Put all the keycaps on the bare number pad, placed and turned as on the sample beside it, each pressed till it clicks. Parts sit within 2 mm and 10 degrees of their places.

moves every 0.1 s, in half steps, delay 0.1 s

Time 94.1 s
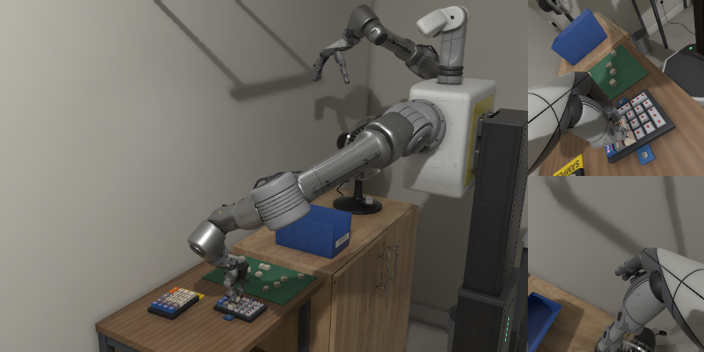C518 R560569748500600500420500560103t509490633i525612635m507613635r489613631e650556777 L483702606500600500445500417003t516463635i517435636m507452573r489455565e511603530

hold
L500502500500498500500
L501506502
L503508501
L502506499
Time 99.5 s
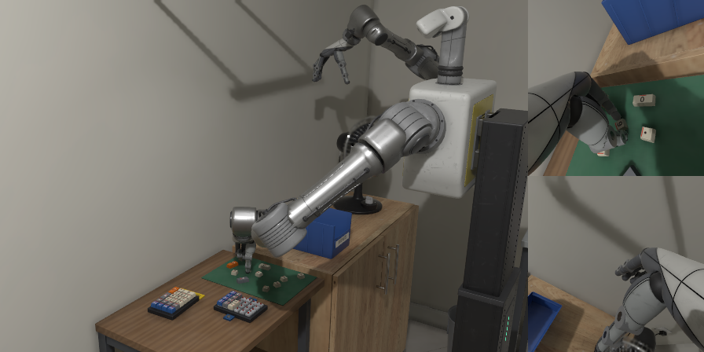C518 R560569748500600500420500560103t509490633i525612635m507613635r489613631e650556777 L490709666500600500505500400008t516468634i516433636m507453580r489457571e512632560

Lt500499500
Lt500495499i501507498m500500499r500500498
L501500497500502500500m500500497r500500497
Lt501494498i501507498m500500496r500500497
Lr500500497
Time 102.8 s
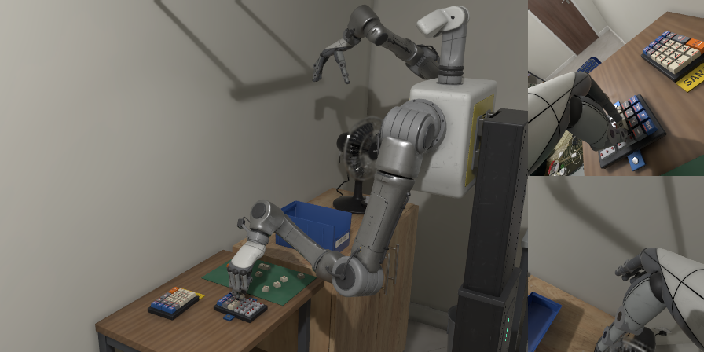C518 R560569748500600500420500560103t509490633i525612635m507613635r489613631e649556777 L485702610500600500554500584004t516466634i517438636m507453573r489455564e562669572

L499506498
L501506497
Lt501495499i500503499
Lt500498500i500501500
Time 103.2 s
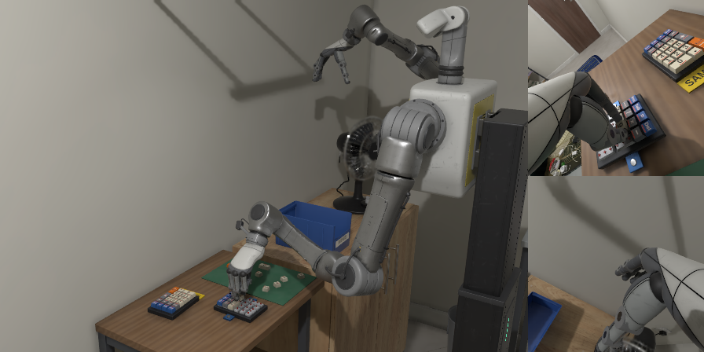C518 R560569749500600500420500560103t509490633i525612635m507613635r489613631e649556777 L485703610500600500553500585004t516466634i517438636m507453573r489455564e562669573

L501502497t500501500i500499500
hold
Li500498500
Lt500500499i500497500
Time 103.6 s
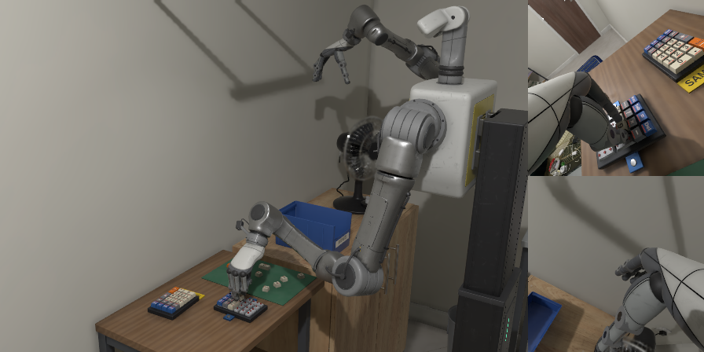C518 R560569749500600500420500560103t509490633i525612635m507613635r489613631e649556777 L485703610500600500553500585006t515468635i518438636m507453573r489455564e562669573

Lt500502499i500495500
Lt499505499i498490500m500500502r500501502
L502500499i498489500m500499503r500501504
L502492499t500502500i498489500m499499504r500501505
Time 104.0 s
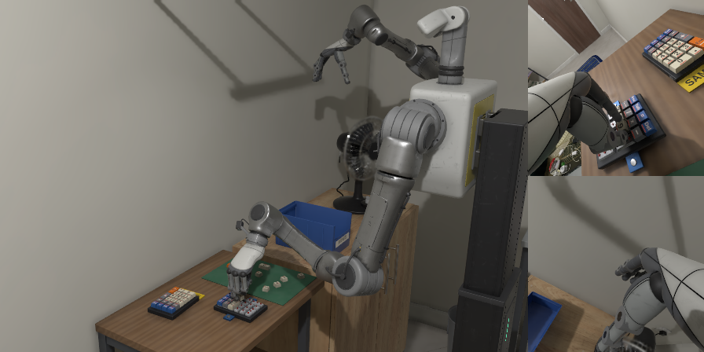C518 R560569749500600500420500560103t509490633i525612635m507613635r489613631e649556777 L485703610500600500553500585009t515470634i518435635m507453573r489455564e562669573

L502482499502500499500t500498500m499499503r500501505e502502511
L511484507510500494500t501497500i500501500e509504518
L520492518519500488500i500504500m500500502
L517500516514500492500r500500501
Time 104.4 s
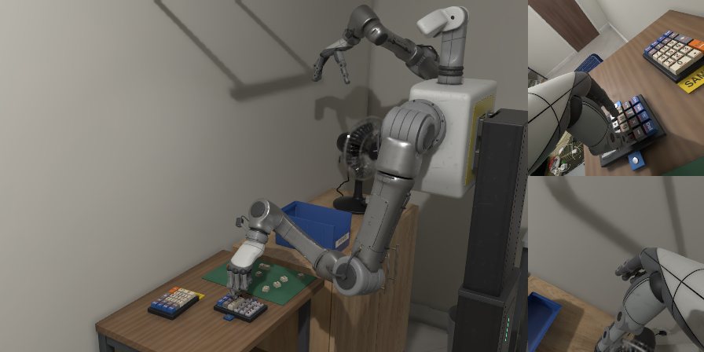C518 R560569748500600500420500560103t509490633i525612635m507613635r489613631e649556777 L486701611502600503553496585016t515471634i516425635m507452577r489457570e563670574

L510506508i500503500m500500502
L503512501m500500502
L501514497
L501510497t500499501m500501501
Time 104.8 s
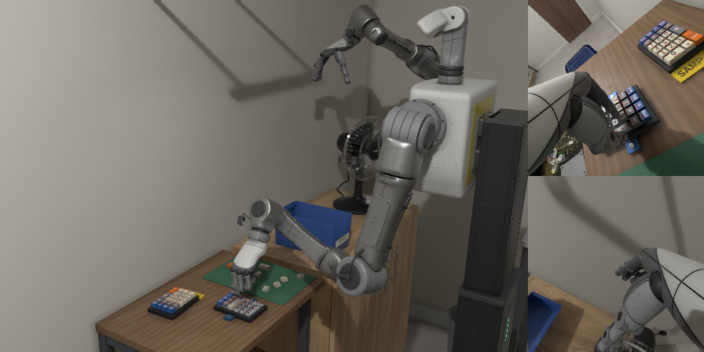C518 R560569749500600500420500560103t509490633i525612635m507613635r489613631e649556777 L488702614506599509553489584013t515470634i516429635m507452579r489457571e565670576

Lm500501501
hold
hold
L502494499
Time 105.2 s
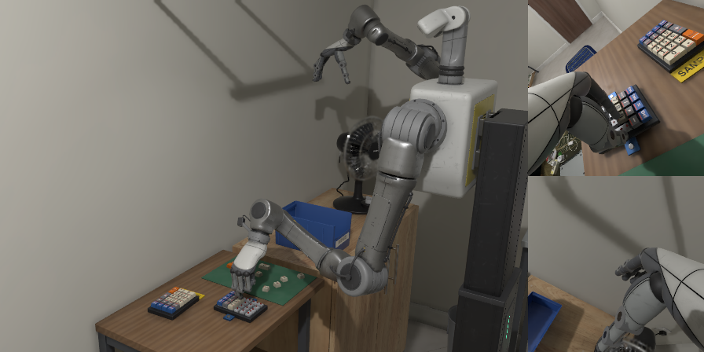C518 R561569748500600500420500560103t509490633i525612635m507613635r489613631e649556777 L488703614505599509553490584011t515469635i516430635m507453580r489457571e565670576

L503482501502502499500
L501476506500516500500
L501478516500532500500
L501488528498556501500e483490457
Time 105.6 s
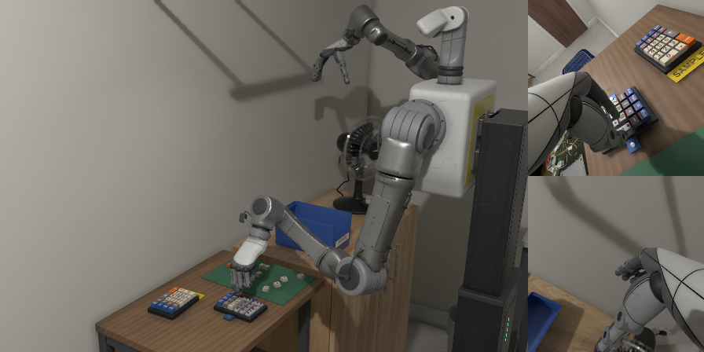C518 R560569749500600500420500560103t509490633i525612635m507613635r489613631e649556777 L488700615506599508559490580011t515469635i516430635m507453580r489457571e565670576

L500496538498576504500e477486436
L500498542499586503500e476482430
L501498544499588503500e471478431
L501498544500588504500e467472431
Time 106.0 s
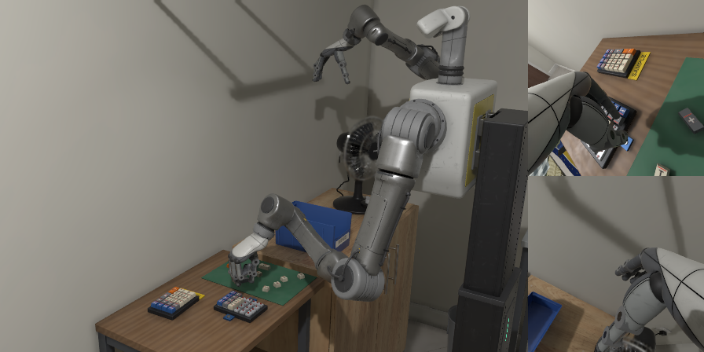C518 R560569748500600500420500560103t509490633i525612635m507613635r489613631e649556777 L488698623507600502593493536011t515469635i516430635m507453580r489457571e560667564

L502500546503588505500e461466433
L502500546505588504500
L501502544504588502500
L500506542506588501500
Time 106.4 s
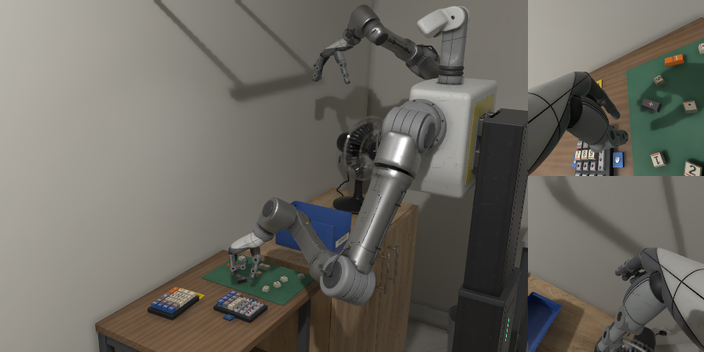C518 R560569748500600500420500560103t509490633i525612635m507613635r489613631e649556777 L488699634504600497596496471011t515469635i516430635m507453580r489457571e552660550

L500512542507586503500
L502516541507582503500
L501518537507576500500
L500518526506556499500
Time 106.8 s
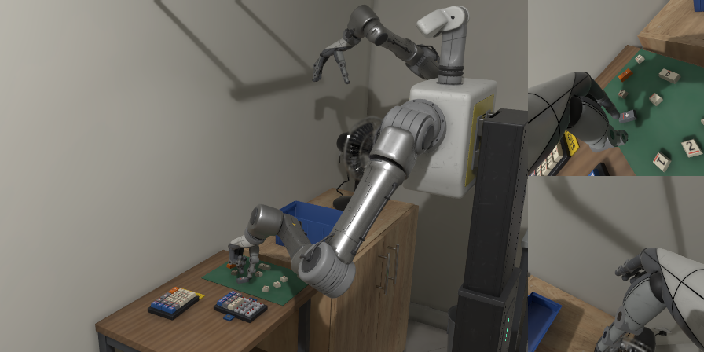C518 R560569748500600500420500560103t509490633i525612635m507613635r489613631e649556777 L489702643500600497560498420011t515469635i516430635m507453580r489457571e538650542

L499516514504534500500
L501508506504516500500
L500502500
hold
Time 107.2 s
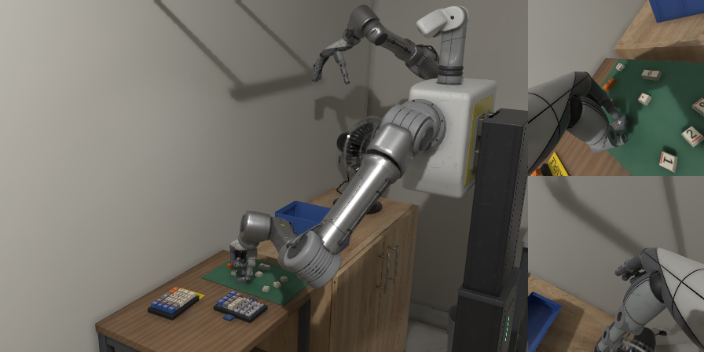C518 R560569748500600500420500560103t509490633i525612635m507613635r489613631e649556777 L488706646500600500540500409011t515469635i516430635m507453580r489457571e530643542

hold
L494506506500500500500
L489514509
L491514508
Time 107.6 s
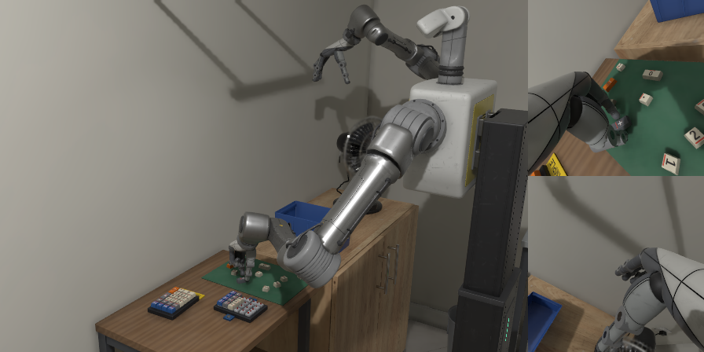C518 R560569748500600500420500560103t509490633i525612635m507613635r489613631e649556777 L487707647500600500540500409011t515469635i516430635m507453580r489457571e530643543

L495512503t501497500i500501500
Lt501494500i500504500
L502502499
Lt501495500i500505500
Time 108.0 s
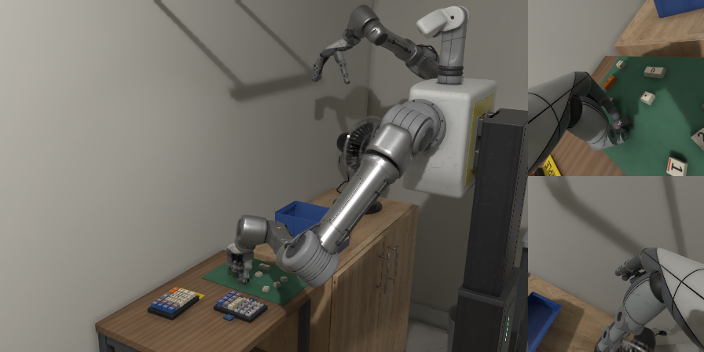C518 R560569748500600500420500560103t509490633i525612635m507613635r489613631e649556777 L486709648500600500540500409006t516465635i516432635m507453580r489457571e529644545

L502500499t501495500i501505500
Lt500498499i500502499
Lt501495498i501504498m500500497r500500498
L502498499r500500497
L502484499t501493498i501506499m500500496r500500497
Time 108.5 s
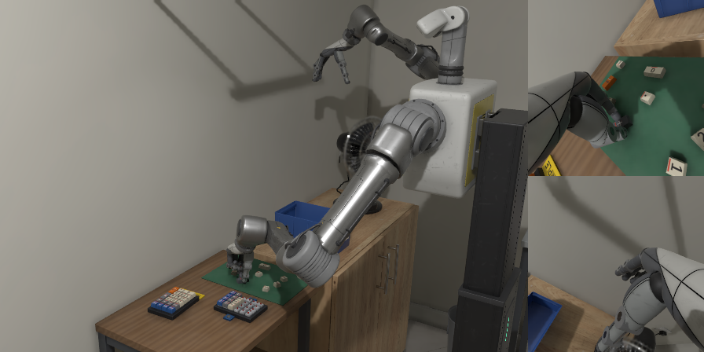C518 R560569748500600500420500560103t509490633i525612635m507613635r489613631e649556777 L486709648500600500541500409003t516463635i517434635m507453580r489457571e529644545

L501470497500498500500t501494499m500500497r500500497
L504466491500486500500
L505470481500468500500m500500497r500499497e525516491
L505480466500444500500
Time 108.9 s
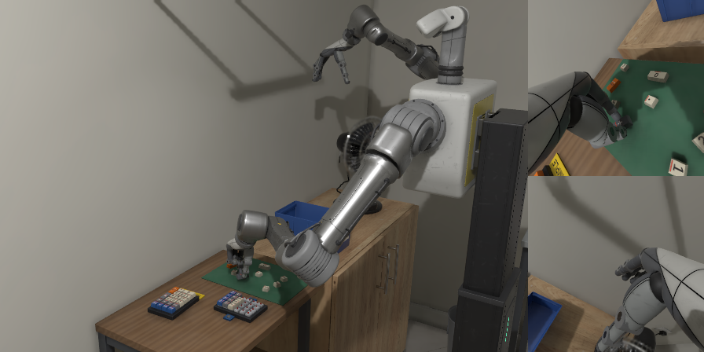C518 R560569748500600500420500560103t509490633i525612635m507613635r489613631e649556777 L486704647500600500547500412002t516462635i517434636m507453575r489456567e532645542

L506488456500424500500
L507492451498414501500
L507492451498412501500
L507492451498412501500
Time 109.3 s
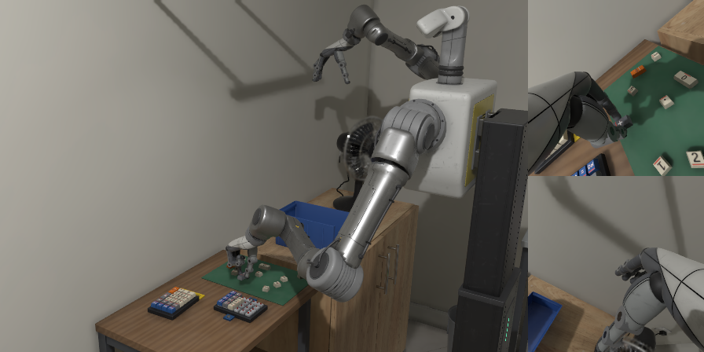C518 R560569748500600500420500560103t509490633i525612635m507613635r489613631e650556777 L487701639501600501583500444002t516462635i517434636m507453574r489456565e546655544

L507494451497414502500
L507494451497414502500e551540567
L507496451497412502500e540532572
L507500451497412499500e532528579
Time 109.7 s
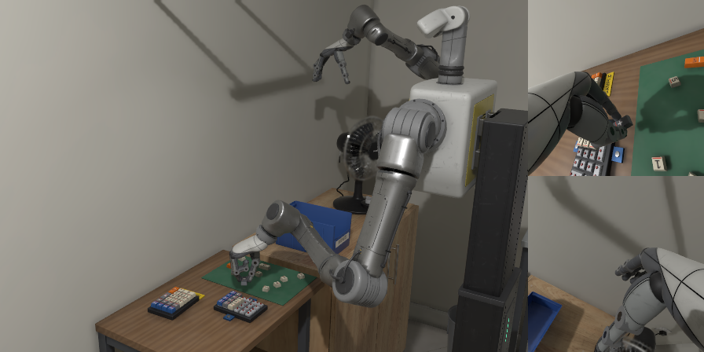C518 R560569748500600500420500560103t509490633i525612635m507613635r489613631e649556777 L488700628500600501600500505002t516462635i517434636m507453574r489456565e561665555

L507502454497414499500e524522581
L508504455496418500500e516516579
L507506458496424500500e509510572
L504508469497444499500
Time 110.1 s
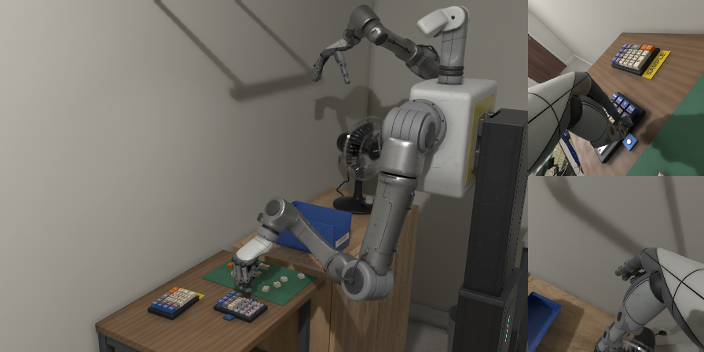C518 R560569748500600500420500560103t509490633i525612635m507613635r489613631e649556777 L489700618500600501577499564002t516462635i517434636m507453574r489456565e568670570

L502508480497466499500
L503506489497484499500
hold
hold
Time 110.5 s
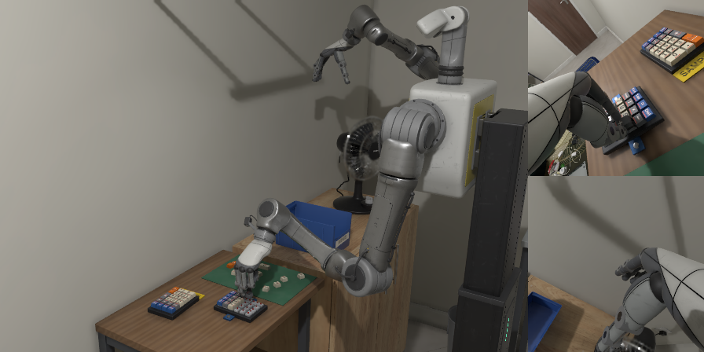C518 R560569749500600500420500560103t509490633i525612635m507613635r489613631e649556777 L490702613500600500555500583002t516462635i517434636m507453574r489456565e569671578

hold
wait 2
L499498498
hold
hold
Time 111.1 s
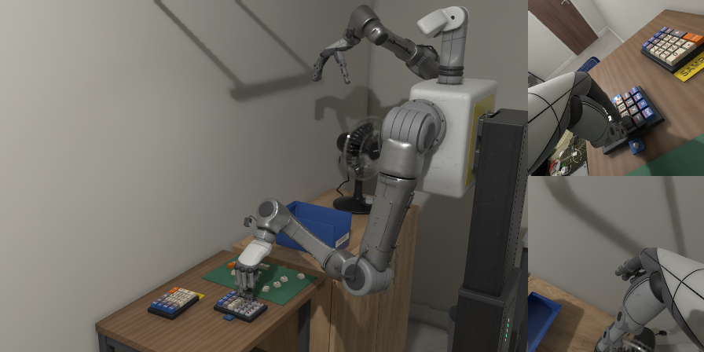C518 R560569749500600500420500560103t509490633i525612635m507613635r489613631e649556777 L490702613500600500555500583002t516462635i517434636m507453574r489456565e569671578

L501500497
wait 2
L502502499500498500500
L501506502500496500500
L501506502
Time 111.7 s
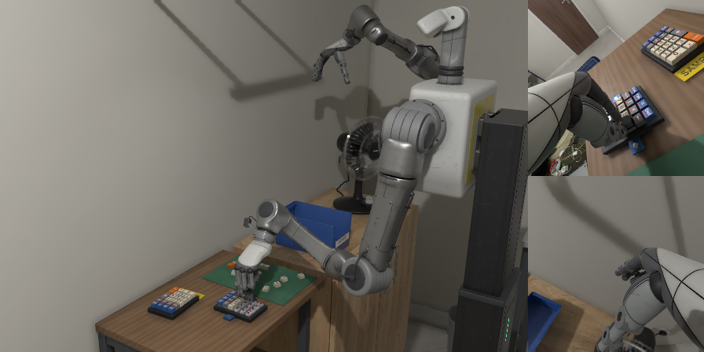C518 R560569748500600500420500560103t509490633i525612635m507613635r489613631e649556777 L490702613500600500554500584002t516462635i517434636m507453574r489456565e569671578

L502506499
L501504497
L501504497t501495499i500504499m500500499
L501502497t500498500i500501500
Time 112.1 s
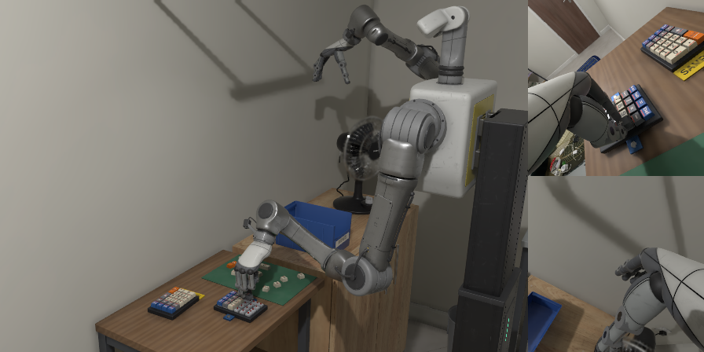C518 R561569749500600500420500560103t509490633i525612635m507613635r489613631e649556777 L490703613500600499554500584002t516462635i517435636m507453573r489456565e569671579

Lt500500499i500499500m500500501
Lt500500499m500500501
Lt500500499i500498500
Lt500501500i500498500
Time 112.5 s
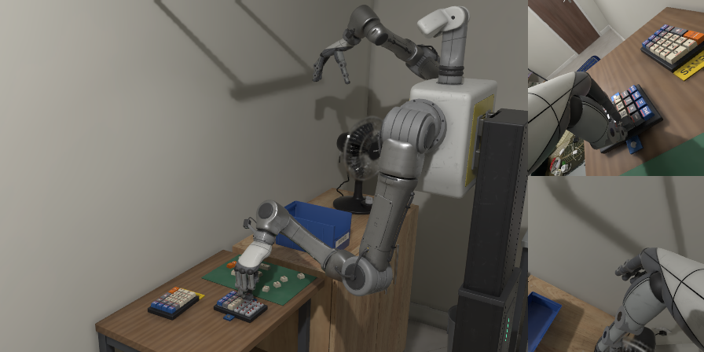C518 R560569749500600500420500560103t509490633i525612635m507613635r489613631e649556777 L490703613500600499554501584004t516464634i517434635m507453574r489456565e569671579

Lt500503500i500495500
Lt499506500i499493500m500500502r500500502
L501500497t499505500i499492501r500501504
L501494497t500502500i499492501m500500502r500501505
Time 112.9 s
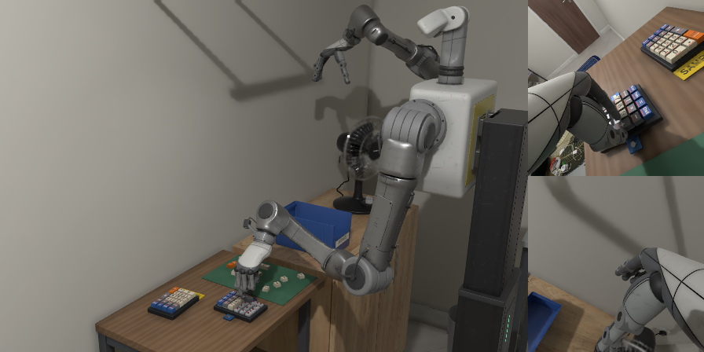C518 R560569749500600500420500560103t509490633i525612635m507613635r489613631e649556777 L490703613500600500554500584010t515468634i517431635m507453575r489456566e569671579

L501484497i499494501m500500502
L507484503509500495500i499500500m500500502r500500502
L516490511519500488500i500504500m499500502r500500501
L517498513515500491500i500505500m499500502r500500501
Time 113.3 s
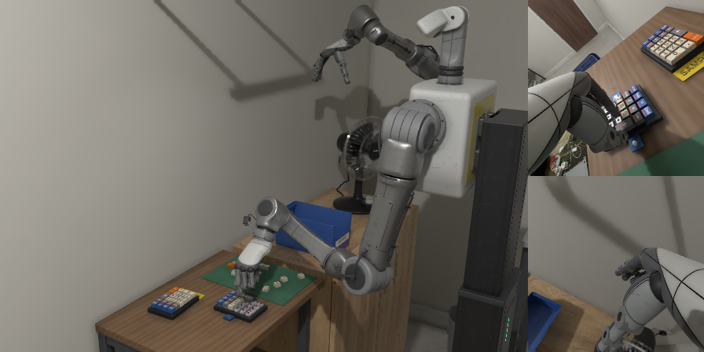C518 R560569748500600500420500560103t509490633i525612635m507613635r489613631e649556777 L491701614503600504554495584013t515469634i516425636m507453577r489456570e569671580

L509504506507500496500m500500502
L504512502m500500502
L502518499
L501514497e499498494
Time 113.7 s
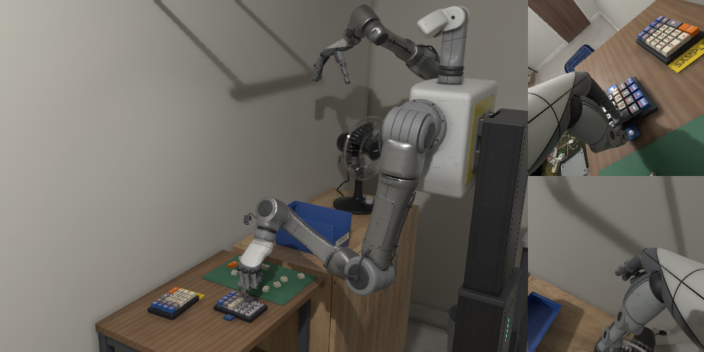C518 R560569749500600500420500560103t509490633i525612635m507613635r489613631e649556777 L493702616506599509553489584011t515469634i516430636m507453579r489457571e571672581

hold
hold
L502500499i500499500
L504488502
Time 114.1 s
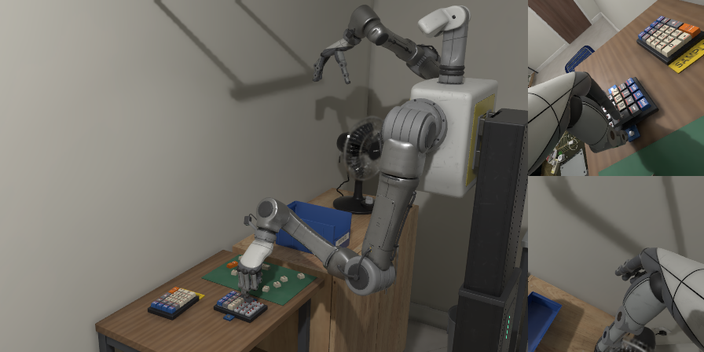C518 R561569748500600500420500560103t509490633i525612635m507613635r489613631e649556777 L493703616505599509554490584011t515469634i516431635m507453580r489457571e571671580

L516478514500504500500
L532476529498510501500
L555484551497518502500
L574494570497524502500e530506514
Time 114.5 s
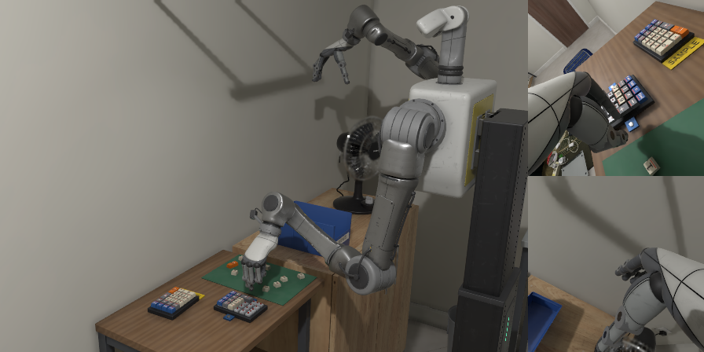C518 R560569748500600500420500560103t509490633i525612635m507613635r489613631e649556777 L497699621505600508558491581011t515469634i516430635m507453580r489457571e572672582

L581498582498526504500e531504516
L581500582496526505500e531502521
L580500580496528505500e531502523
L582502579497528502500e529502524
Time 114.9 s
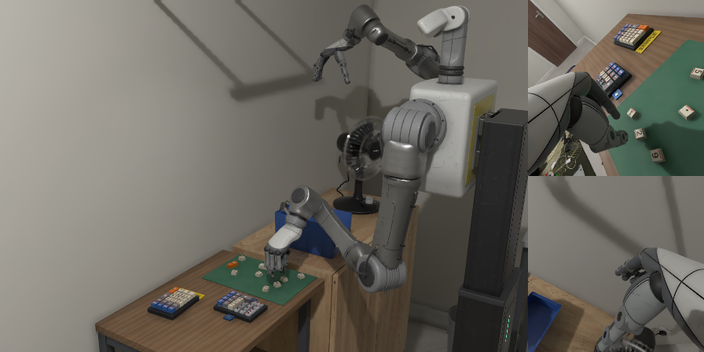C518 R560569749500600500420500560103t509490633i525612635m507613635r489613631e649556777 L515698639503600503573496568011t515469634i516430635m507453580r489457571e579673585

L578512577497526502500e526500524
L571524569499524503500e525498522
L552532550499516503500e520500513
L532532529501510502500
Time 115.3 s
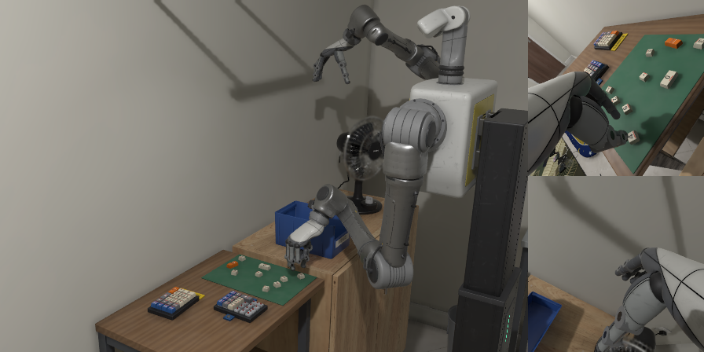C518 R561569749500600500420500560103t509490633i525612635m507613635r489613631e649556777 L531702655500600500585500553011t515469634i516430635m507453580r489457571e586673590

L514520510502506499500
hold
L501500497
hold
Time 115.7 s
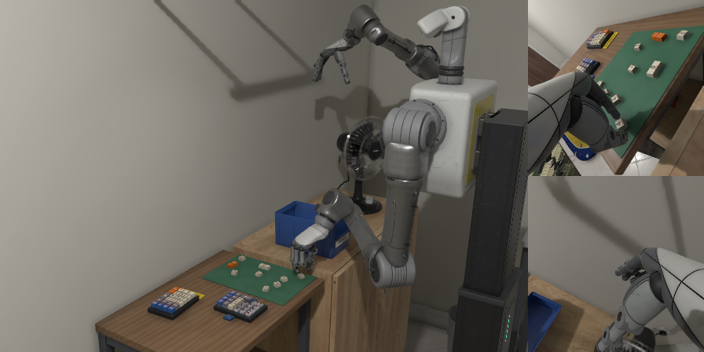C518 R560569749500600500420500560103t509490633i525612635m507613635r489613631e649556777 L533706657500600500586500551011t515469634i516430635m507453580r489457571e588673591

L501500497
L496506490
L491514482500498500500
L492514484
L496512490t500498500i500501500
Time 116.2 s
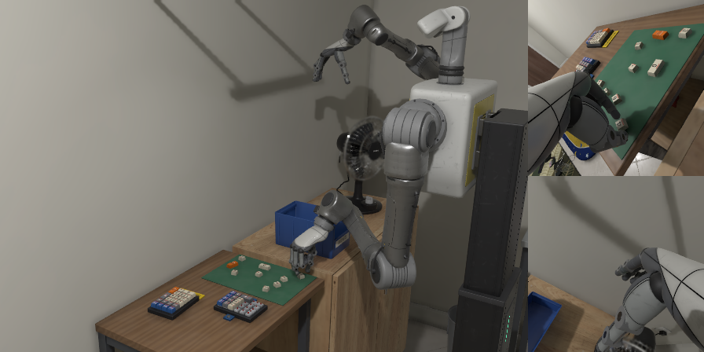C518 R561569749500600500420500560103t509490633i525612635m507613635r489613631e649556777 L533707656500600500586500551011t515469634i516430635m507453580r489457571e588673589

Lt501495500i500505500
L501502497t501495500
Lt501495500i500505500
Lt501495500i501505500
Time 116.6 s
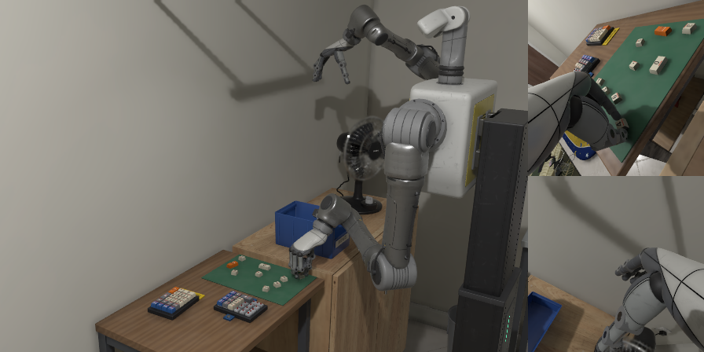C518 R560569749500600500420500560103t509490633i525612635m507613635r489613631e649556777 L532709655500600500586500551005t516465634i517433636m507453580r489457571e588673588

Lt500497499i500503499
Lt500496498i501505498m500500497r500500497
L499498498t500496498
L499486498t501493499i501507499m500500496r500500497
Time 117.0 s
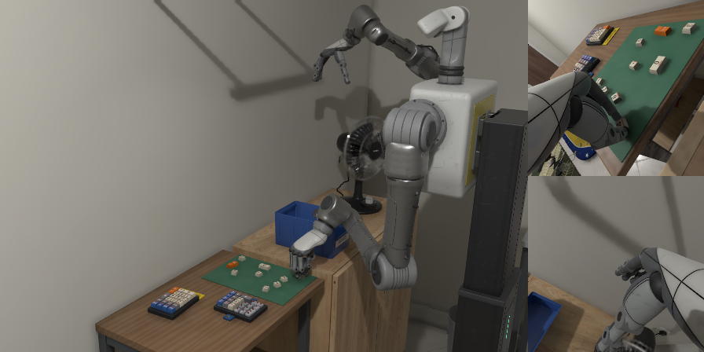C518 R560569749500600500420500560103t509490633i525612635m507613635r489613631e649556777 L532709655500600500586500551004t516464634i517435635m507453579r489456570e588673588

L500472496500502500500m500500497r500500497
L492472486500514500500
L481478477500532500500m500500497r500499497e467500450
L467488457500554500500e447496403
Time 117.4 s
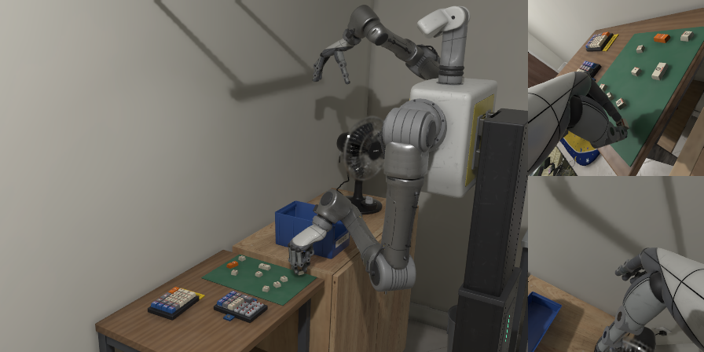C518 R561569749500600500420500560103t509490633i525612635m507613635r489613631e649556777 L531704654500600500590500545003t516463635i517436636m507453575r489456566e587673587

L454496444500572500500e431486366
L449500437502582499500e421470349
L449500437502584499500e415448343
L449496437503584501500e410426346
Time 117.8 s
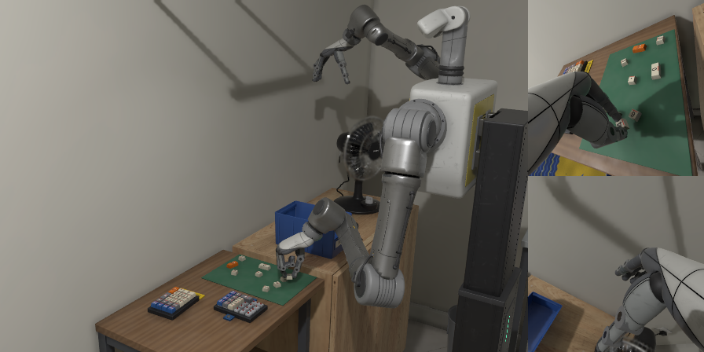C518 R560569748500600500420500560103t509490633i525612635m507613635r489613631e649556777 L521704642500600499600500492003t516463635i517436636m507453573r489455565e573670561

L451494439503582501500e404404355
L449490437502582499500
L448486438502584499500
L448482438503584498500
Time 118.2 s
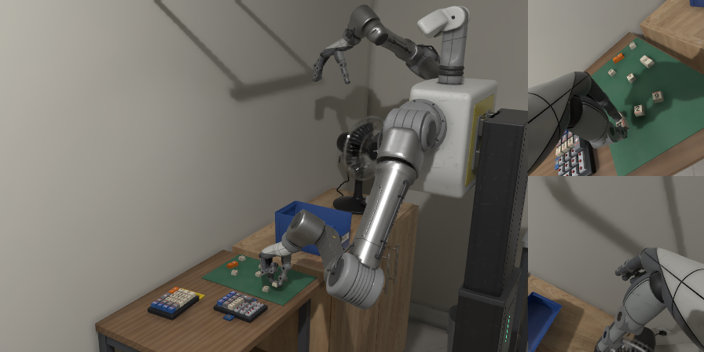C518 R560569748500600500420500560103t509490633i525612635m507613635r489613631e649556777 L510703629499600499576500435003t516463635i517436636m507453573r489455565e552650530

L451482439502582496500
L453488442502578496500
L454492444502574496500
L458494451502562499500e405358526
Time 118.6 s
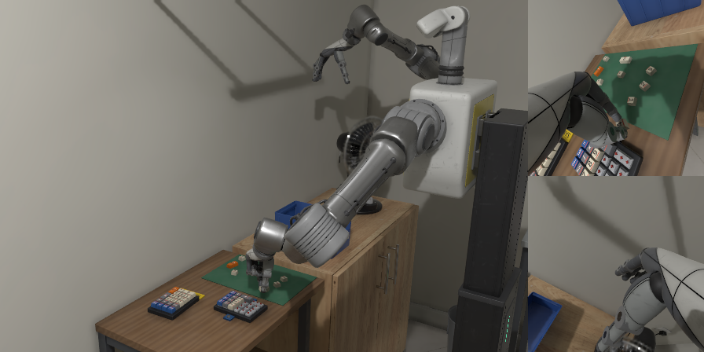C518 R560569748500600500420500560103t509490633i525612635m507613635r489613631e649556777 L500701617500600499525499403003t516463635i517436636m507453573r489455565e529617517

L464494461502546499500e429394534
L473496467499538498500e443422540
L474496469499534498500e454444540
L474498469497538499500e473476528
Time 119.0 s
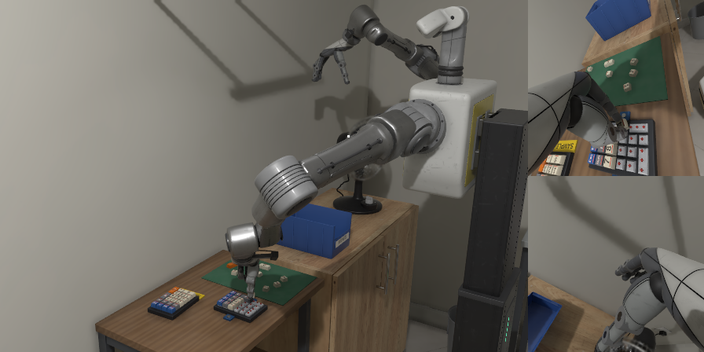C518 R560569748500600500420500560103t509490633i525612635m507613635r489613631e649556777 L492700609499600500490500400003t516463635i517436636m507453573r489455565e514593522

L469500465497552499500e494518513
L467502462501560497500
L476504468502550496500
L483506480501532497500
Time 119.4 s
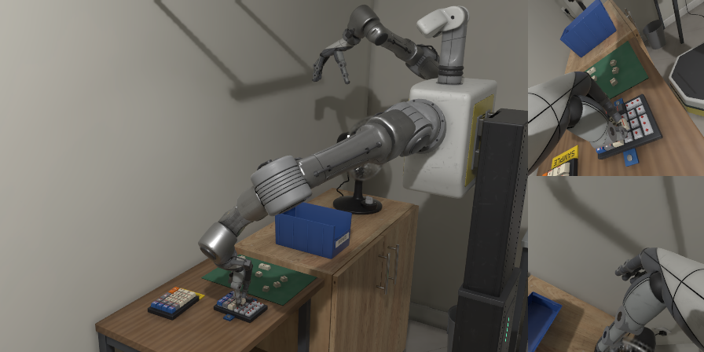C518 R560569748500600500420500560103t509490633i525612635m507613635r489613631e649556777 L485701601499600501454500411003t516463635i517436636m507453573r489455565e511593526

L492504491497516499500
L498500497497506499500
hold
hold
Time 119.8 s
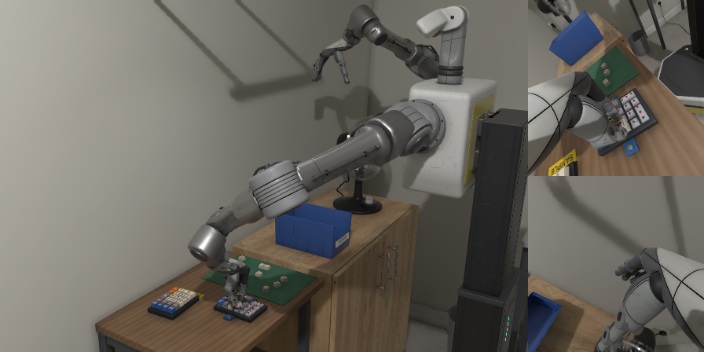C518 R560569748500600500420500560103t509490633i525612635m507613635r489613631e650556777 L484702599500600501445500417003t516463635i517436636m507453573r489455565e510596528

hold
hold
L503498501
hold
L504498500
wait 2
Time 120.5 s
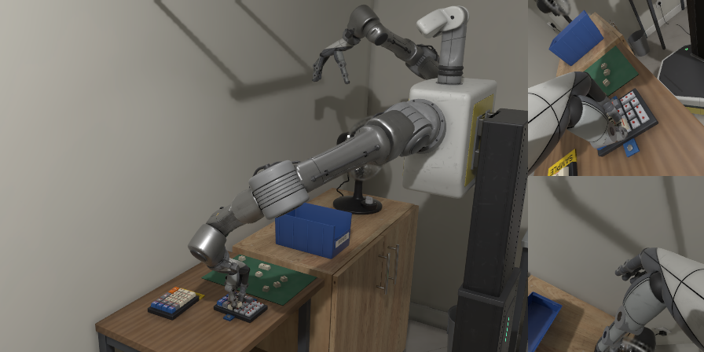C518 R560569748500600500420500560103t509490633i525612635m507613635r489613631e650556777 L484702600500600500445500417003t516463635i517436636m507453573r489455565e510596528

hold
L499504503500496500500
L499510506500494500500
L500512504
L501510502
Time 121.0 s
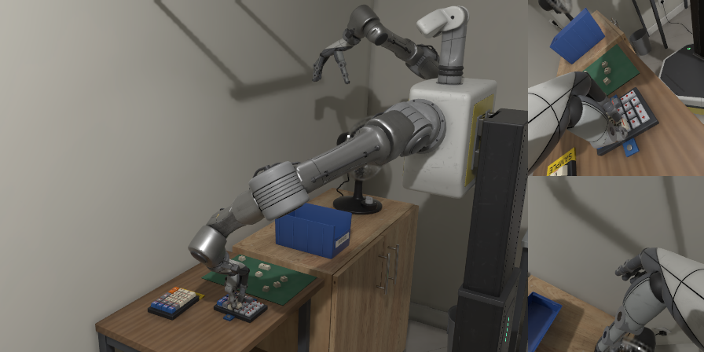C518 R560569748500600500420500560103t509490633i525612635m507613635r489613631e650556777 L484703600500600500447500415003t516463635i517436636m507453573r489455565e510598528

L502506499
L502502499t501495499i501504499
Lt500498500i500501500
L503498501t500500499i500499500
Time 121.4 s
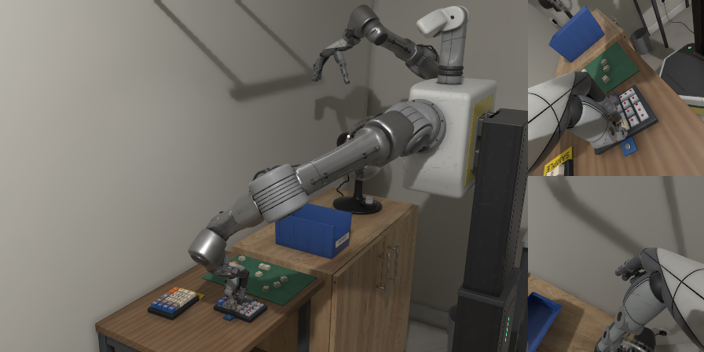C518 R560569748500600500420500560103t509490633i525612635m507613635r489613631e650556777 L483705600500600500447500415003t516464635i517436636m507453573r489455565e510599529

Lt500501500
Li500498500
Lt500501500i500497500
Lt500502499i499495500
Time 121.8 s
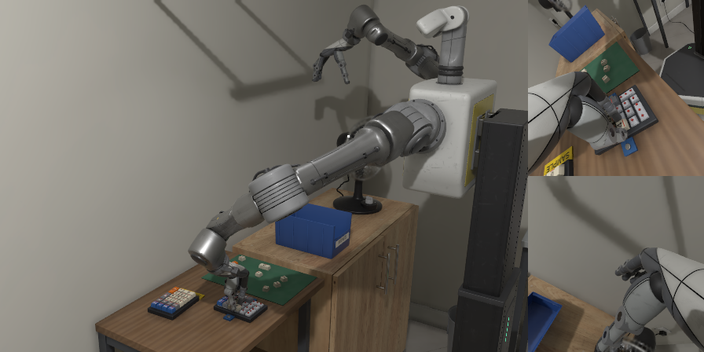C518 R560569748500600500420500560103t509490633i525612635m507613635r489613631e649556777 L483705600500600500447500415005t516466635i517436636m507453573r489455565e510599529

Lt499505499i498491500m500500502r500500502
Lt499504499i498490500m500501504r500501504
L503488501t500502500m500500505r500501505
L503474501i499491501m500501504r500501504
